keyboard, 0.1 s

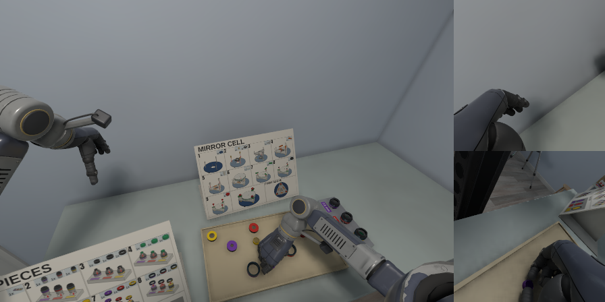R 149 707 270, 0 100 -1, -81 0 -59, 4, tips 17 32 107, 18 58 109, 6 43 74, -10 40 66, -21 39 60. L -332 352 382, 0 100 0, 24 0 -97, 96, tips 15 12 123, 21 -106 124, 4 -106 125, -13 -107 122, -28 -104 102. Base. Camera 716, 0 63 78, 100 0 0

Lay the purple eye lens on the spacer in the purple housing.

R> x1 thumb 0 0 -1 index 0 1 -1 middle 0 0 -1
